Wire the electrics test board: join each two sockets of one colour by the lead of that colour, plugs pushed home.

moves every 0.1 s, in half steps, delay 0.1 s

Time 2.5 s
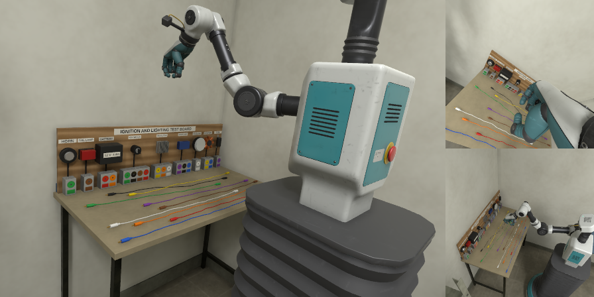C513 R455501508500600500433500574008t518530605i518563607m506543574r490540565l478539559e525510477

R500506497t500499501e500508500
R500518497l500500501e500522500
R501536496e500538500
R500548497e499552499
R500546497e499548501
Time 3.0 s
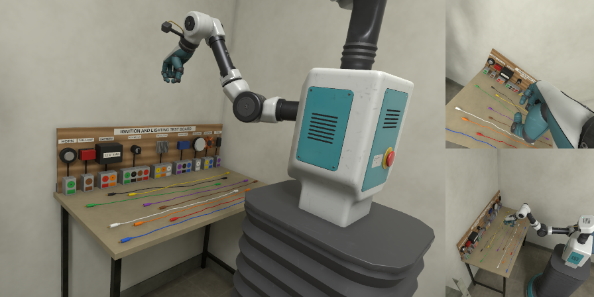C513 R455508508500600500433500574009t518530606i518564608m506543575r490540566l479539560e525517476

R500542497e497546503
R501542496e497546503
R501540496e497544503
R500534497e497540503
R500532497e496538504
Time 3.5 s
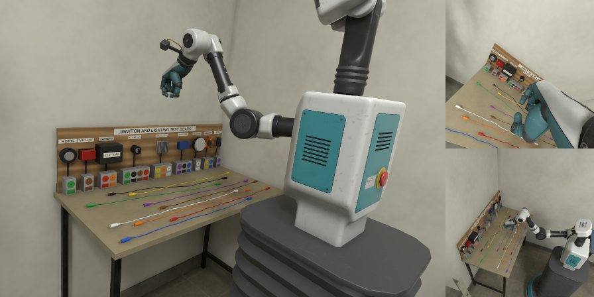C513 R454520509500600500433500574009t518530606i518564608m506543575r490540566l479539560e524530476

R500536497e496540504
R500536497e496540504
R501528496e494534506
R500512494e496520507
hold
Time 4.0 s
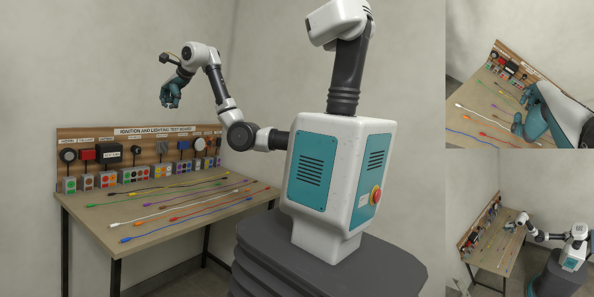C513 R454528509500600500433500574009t518530606i518564608m506543575r490540566l479539560e523539477

R501494496
hold
hold
hold
hold
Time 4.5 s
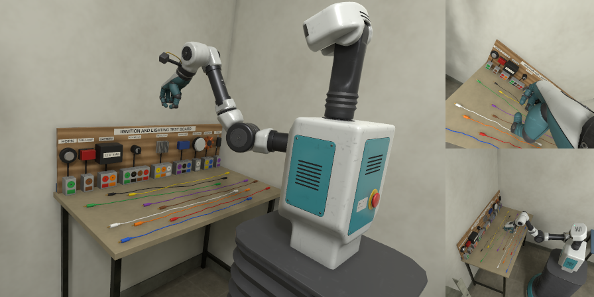C513 R455528508500600501433500574009t518530606i518564608m506543575r490540566l479539560e523539478

R499500499500502500500
R499502501499504501500
R499506507500508503500
R497512514500512506500
R496516521501514507500
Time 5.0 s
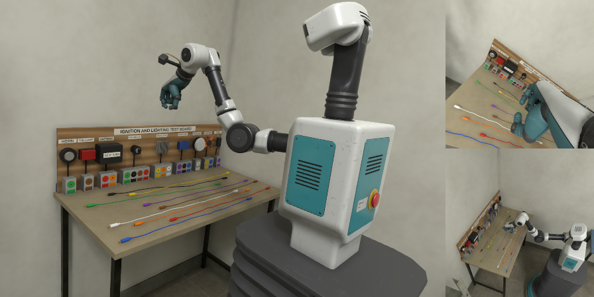C513 R454529510498600500437499578009t518530606i518564608m506543575r490540566l479539560e523540478

R496520527500518508500
R495526531502522510500
R495530537503526511500
R496534541503530514500
R498536548504532516500
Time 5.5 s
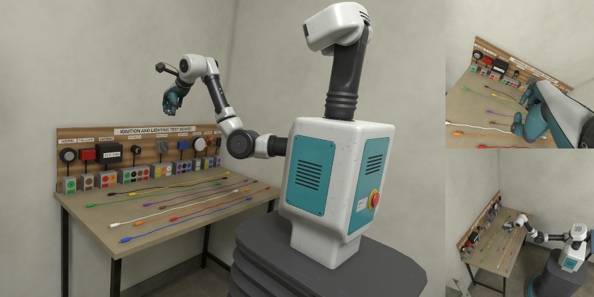C513 R452536520489599503454493589009t518530606i518564608m506543575r490540566l479539560e524546478

R501542554506534517500
R505546558507536518500
R508550561507538521500
R511552564510540524500
R516554563513540524500
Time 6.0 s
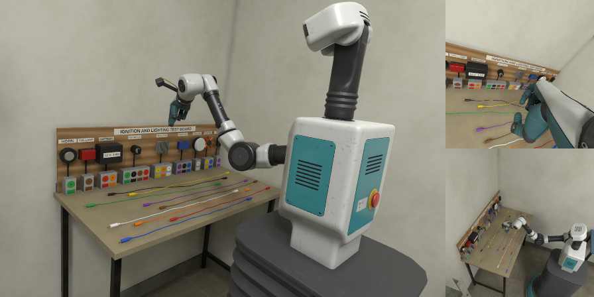C513 R453549536475596514487482598009t518530606i518564608m506543575r490540566l479539560e527557478

R522556566516540524500
R528558566519540527500
R533556566523540528500
R539556563526538528500
R544552560529534528500
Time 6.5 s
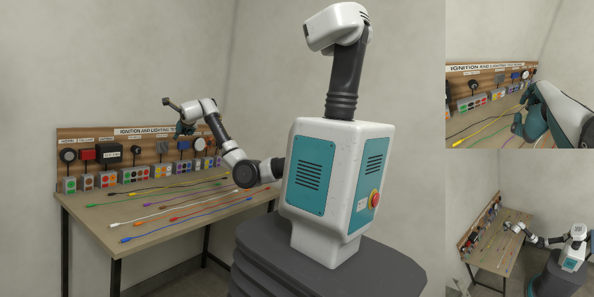C513 R460563555463584540526468591009t518530606i518564608m506543575r490540566l479539560e533571475

R549548556534530528500
R554540553541526526500
R556528549547520524500
R553512540553510518500
R544492529555502507500
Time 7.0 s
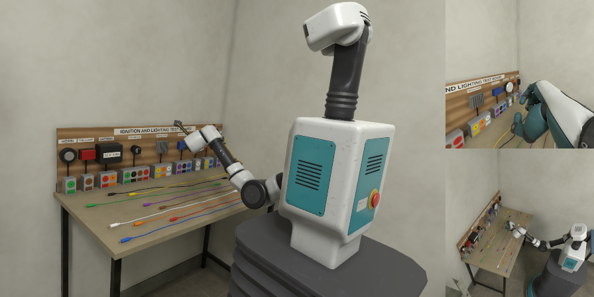C513 R473571570458553573551447568009t518530606i518564608m506543575r490540566l479539560e543586470

R534480517557496497500
R521468507554492488500
R510464498551488480500
R500460494549486473500
R494466489548486466500
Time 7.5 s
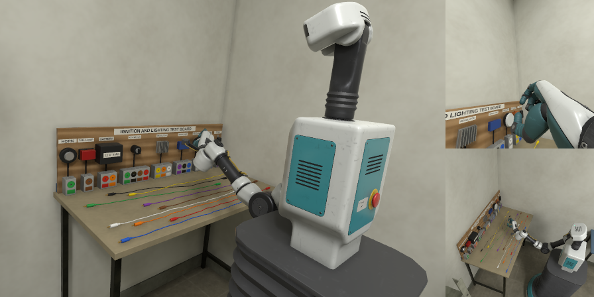C513 R478564573455521587538416540009t518530606i518564608m506543575r490540566l479539560e549593467

R487470485545484460500
R481480482541484456500
R480488480538484453500
R477500480533486449500
R479514482529486445500
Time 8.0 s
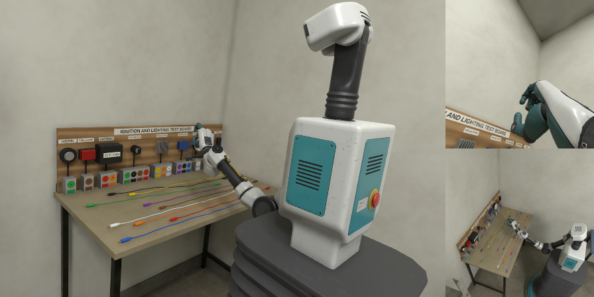C513 R473560569449511585496401510009t518530606i518564608m506543575r490540566l479539560e552595467

R483526483523488445500
R490536487519490443500
R496544490515494439500
R501552496511496438500
R511560500506500439500
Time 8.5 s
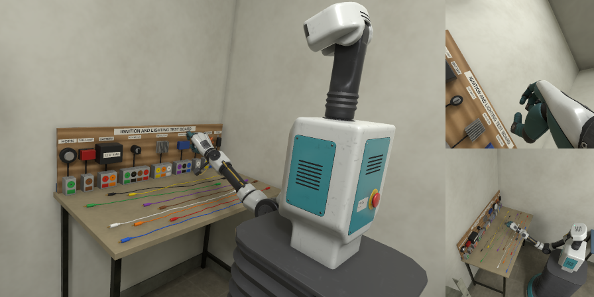C513 R470571567451524584447415493009t518530606i518564608m506543575r490540566l479539560e555597467

R523562505502502441500
R531566508498506442500
R537566511491510444500
R540568511480514449500
R540564508466516458500
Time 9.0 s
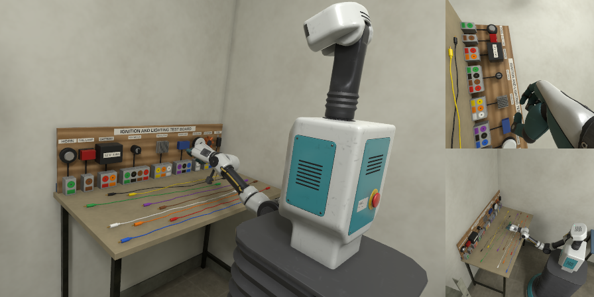C513 R478588569471546584415447499009t518530606i518564608m506543575r490540566l479539560e556598467

R531556500454518472500
R515546490448520488500
R497534483446522501500
R484524476446520509500
R476514473448520513500
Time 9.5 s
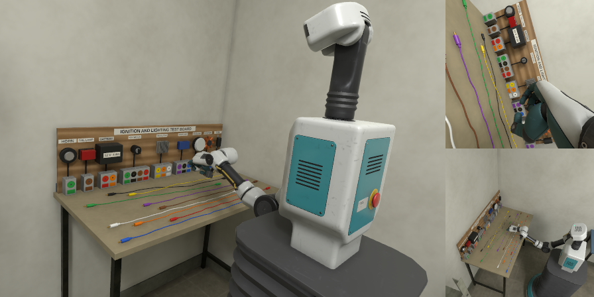C513 R483603567491582556412467534009t518530606i518564608m506543575r490540566l479539560e552593471

R473508471449518515500
R469502469451518516500
R467500468453518516500
R469496469458516515500
R471494469461514512500
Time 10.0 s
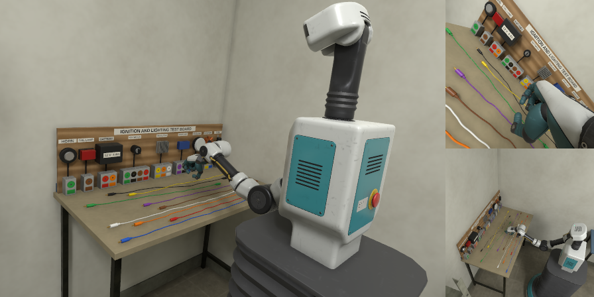C513 R476606559486596522422475558009t518530606i518564608m506543575r490540566l479539560e548588474

R473492471463514512500
R474490472468514510500
R476490473469512509500
R479488476473510507500
R481488479476510504500
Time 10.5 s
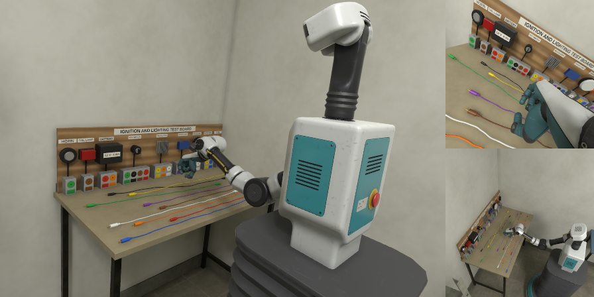C513 R468604551477597493432489573009t518530606i518564608m506543575r490540566l479539560e543582477

R486490480479508504500
R487490482483508503500
R490492485486506503500
R491492489490504502500
R494494492493502501500
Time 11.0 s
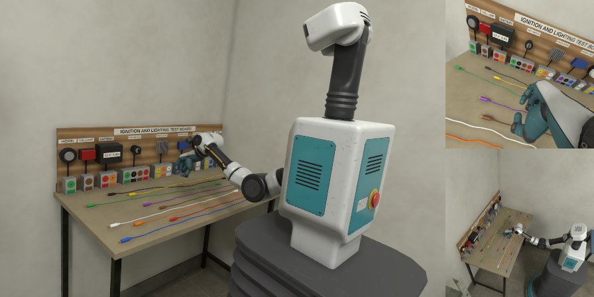C513 R465603547474594480437499578009t518530606i518564608m506543575r490540566l479539560e541580478

R497494494
hold
R500496497500500500500
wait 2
R504494499500502500500
R527486501500506500500
R555476507500510500500
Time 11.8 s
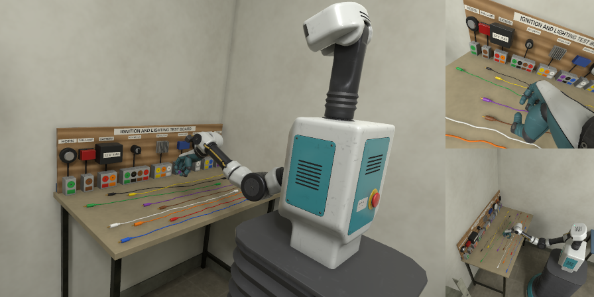C513 R465602546473594479438500579009t518530606i518564608m506543575r490540566l479539560e542580478

R579464511499514501500
R593460513499518501500
R591460513499518501500
R576466511499514501500
R544478504500508500500
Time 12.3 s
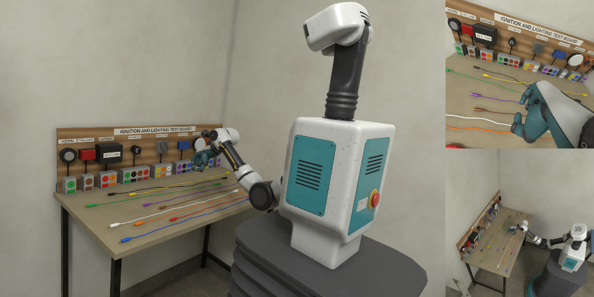C513 R485594550469593482450500586009t518530606i518564608m506543575r490540566l479539560e552588479

hold
hold
hold
R500496497
B501499503
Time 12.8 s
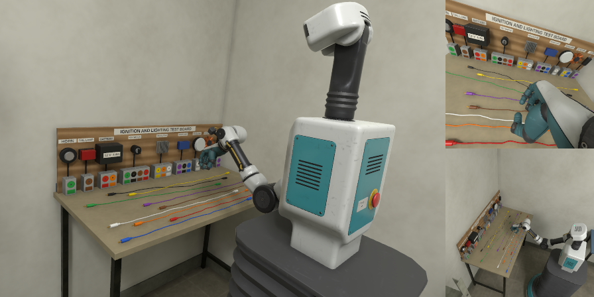C513 R489593550469593483451500587009t518530606i518564608m506543575r490540566l479539560e553589480

B505497511
B511494522
B517492535
B522489546
B527487556
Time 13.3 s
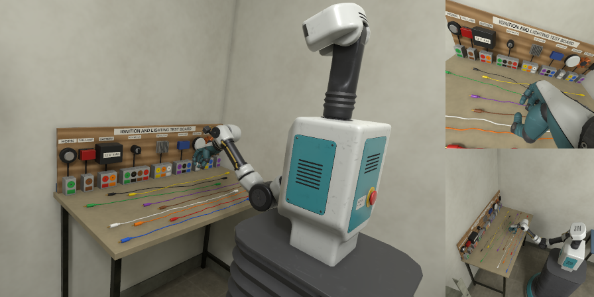C513 R477592549470593481445500583009t518530606i518564608m506543575r490540566l479539560e544589485

B530485564
B534484571
B536483575
B538483579
B538482581
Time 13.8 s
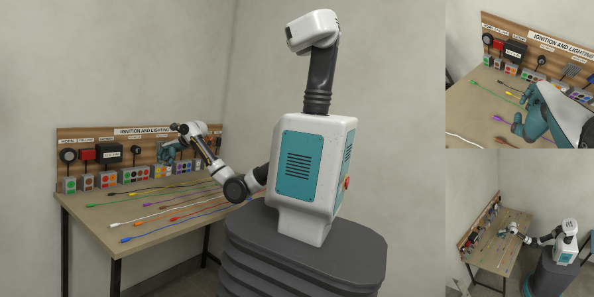C513 R437593541476593474426500567009t518530606i518564608m506543575r490540566l479539560e517589495

B538482580
B536483576
B535484572
B531486564
B526487556
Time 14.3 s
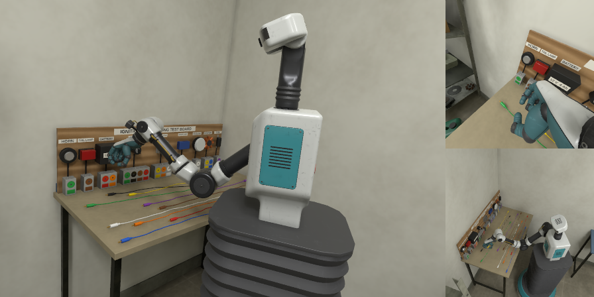C513 R397593519484593468410500544009t518530606i518564608m506543575r490540566l479539560e487589497

B521489546
B517491536
B512494524
B506497512
hold
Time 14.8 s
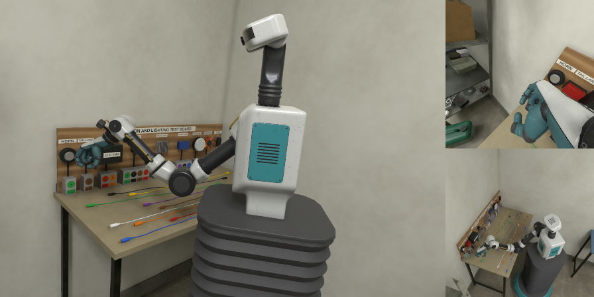C513 R379593504489593466405500531009t518530606i518564608m506543575r490540566l479539560e474589495

hold
hold
hold
hold
hold
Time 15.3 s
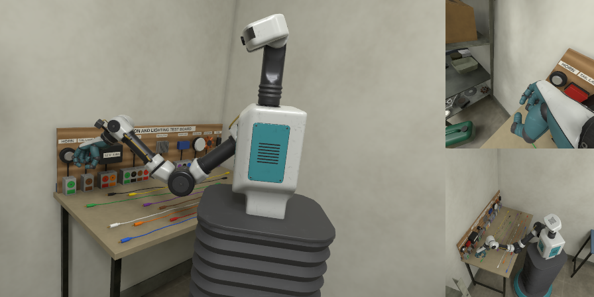C513 R380593504489593466405500531009t518530606i518564608m506543575r490540566l479539560e474589496

hold
hold
hold
hold
E496503
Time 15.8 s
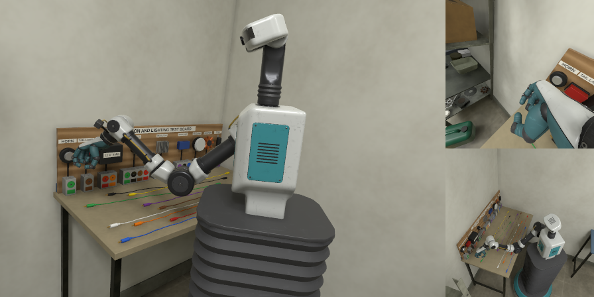C513 R380593504489593466405500531009t518530606i518564608m506543575r490540566l479539560e474589496

E476518
E444541
E413564
E394578
E396576
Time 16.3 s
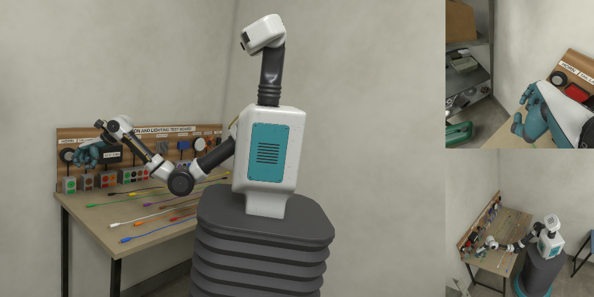C513 R379593504489593466405500531009t518530606i518564608m506543575r490540566l479539560e474589496

E419559
hold
hold
hold
hold
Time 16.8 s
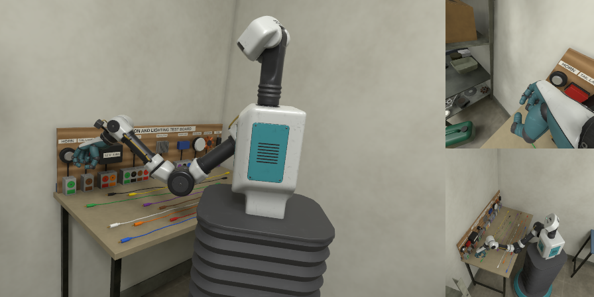C513 R379593504489593466405500531009t518530606i518564608m506543575r490540566l479539560e474589496

hold
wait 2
R503514508500510500500
R504532516498520501500
R508554524497528502500
R508560529497532502500
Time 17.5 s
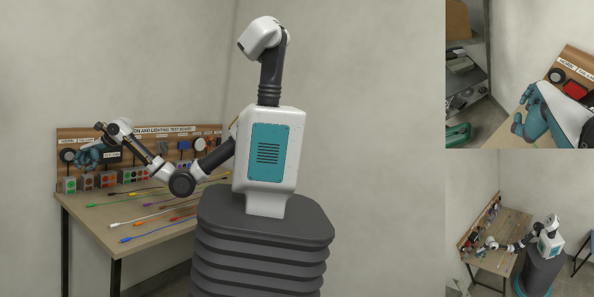C513 R380597506485593466408500539009t518530606i518564608m506543575r490540566l479539560e478592495

R511570532497536502500
R509570533497536502500
R508576531497536502500
R508576531497536502500
R508578529498534504500
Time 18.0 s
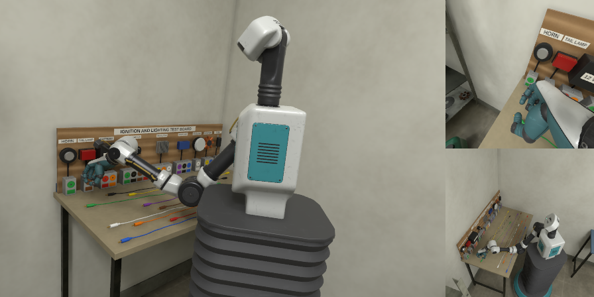C513 R381616515474592470425500566009t518530606i518565608m506543575r490540566l479539560e487599495

R508574524500530503500
R504562516500520503500
R504546509500512503500
R504524505500506500500
hold
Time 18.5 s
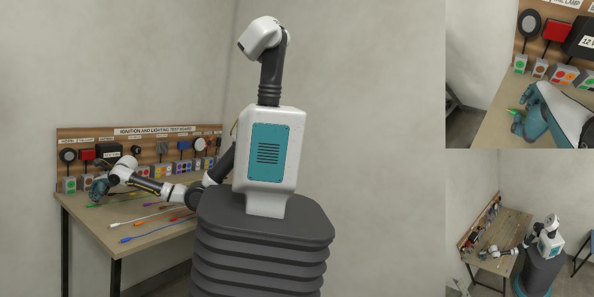C513 R382633521466590474439500579009t518530606i518564608m506543575r490540566l479539560e491602495

hold
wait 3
R499496498
hold
hold
hold
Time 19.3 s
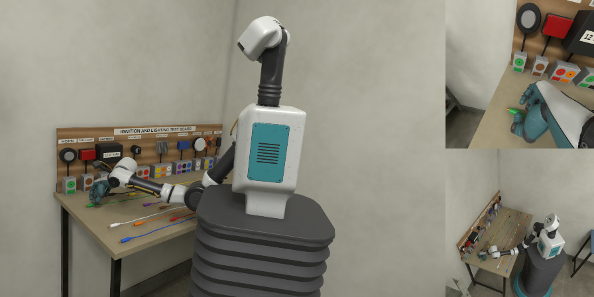C513 R382633521467591474439500579009t518530606i518564608m506543575r490540566l479539560e491601495

R502510499501496502500
R500524500501494502500
R500530500500494500500
R500522497t500505500i500495500
R502514496
R504506495i501495500
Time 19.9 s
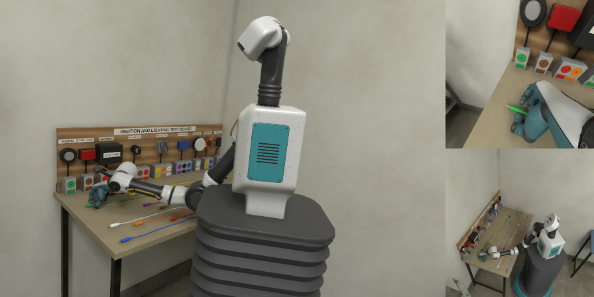C513 R381638521467591473436500577006t518532606i518562608m506543575r490540566l479539560e491602496

Ri500495500
R505504496i500495500
Rt500503498i501494497m500500498r500500499l500500499
R505504496t501510494i503489493m500500497r500500497l500500497
Rt502516490i504485489m500500497l501500497
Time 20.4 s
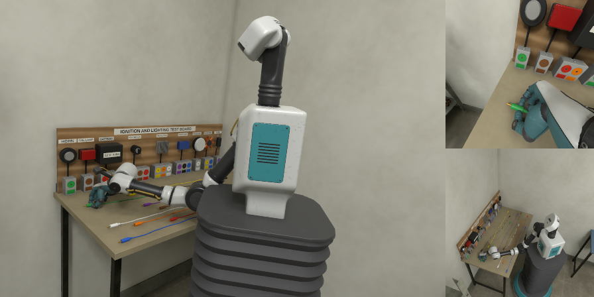C513 R381639521467591473436499577002t518534606i518558608m506543574r490540566l479539560e491602496

Ri502486491m500500497r500500497
Rt501517490i502483490m500500497r500500497l501501498
R503500498t501517491i503484491m500500497r500500497l501500498
R505486504499506498500m500500497r500500497l500500498
R509464513498512497500m500500497r500500497l500500498
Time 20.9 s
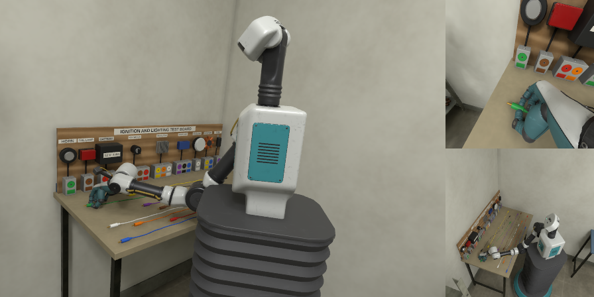C513 R382639521467591473436500577000t519536605i519557607m506544568r490540561l479540555e491602496

R514446527495522496500t501515491i502485491m500500497l500500498
R521448539493530493500t501510494i501489494m500500497r500501497l500501498
R524458547491536491500t501507497i500493497m500500497l500501498
R523466552491538491500m500501498
R523472552491538494500t501509495i502491495r499501499l500501499
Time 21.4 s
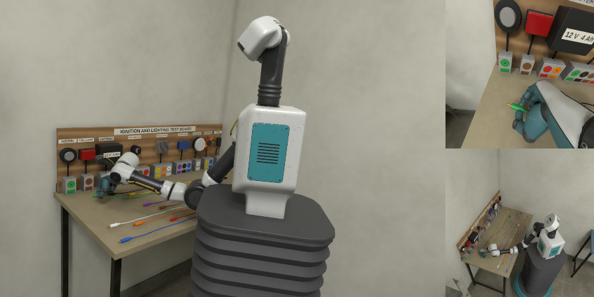C513 R386629530466591476457508590000t518535606i518557608m506544564r491541557l479541552e489600500

R523478550491536494500t501508496i501493496m500501499l500501499
R523480550491536494500r499501499
R522482551489538495500r500502499
R522486551488538497500
R523490550488536497500
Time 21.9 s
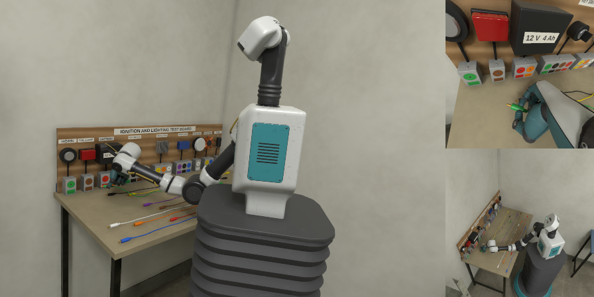C513 R391624544462590479489518598001t518535606i518557607m506545562r490543556l478542551e487598507

R523490552488536497500
R523492552489538498500
R523490552489538498500
R523492552489538498500
R522494551488536501500
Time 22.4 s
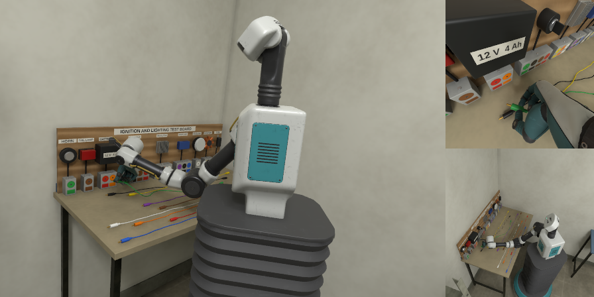C513 R396623557458589483521528594001t518535606i518557607m506545562r490543556l478542551e485595516

R521498554488536501500
R521498554490538503500
R520498555490538503500
R519504553488536504500
R515508551489532505500
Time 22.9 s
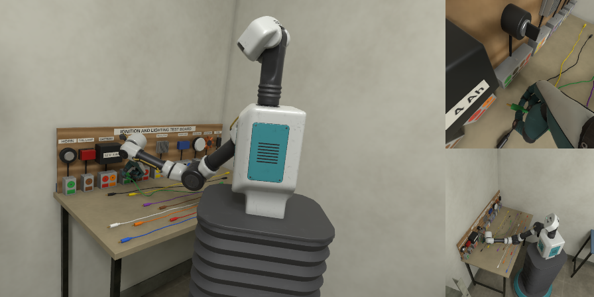C513 R401623572452587489549538579001t518535606i518557607m506545562r490543556l478542551e484590526

R508514546494528505500
R502518538495520504500
R501514522497512502500
R501504509
hold
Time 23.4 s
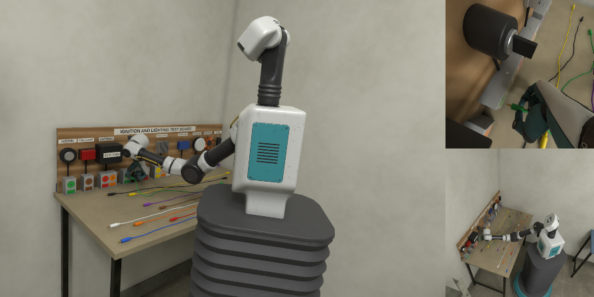C513 R402628582447585493561544566001t518535606i518557607m506545562r490543556l478542551e483587530

hold
hold
hold
hold
hold
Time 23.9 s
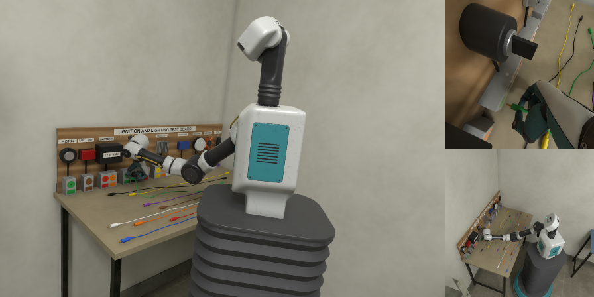C513 R402628582447585493561544566001t518535606i518557607m506545562r490543556l478542551e483587530

hold
hold
hold
R500494503
R497492510
